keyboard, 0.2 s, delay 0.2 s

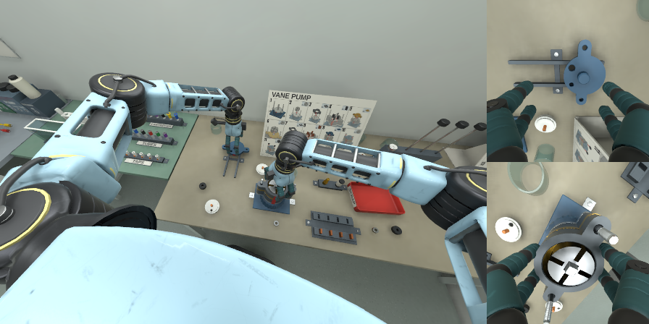R 120 543 250, 0 100 0, 35 0 -94, 70, tips 19 -42 131, 19 45 131, -19 45 131, -19 -43 131. L -37 563 469, 0 100 0, 17 0 99, 88, tips 18 52 131, 19 -52 131, -19 -53 131, -19 52 131. Base. Head 21 57. Camera 1445, 0 84 54, 100 0 0

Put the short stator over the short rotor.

R> z20 thumb 0 -11 0 index 0 10 0 middle 0 10 0 ring 0 -10 0 L> x1
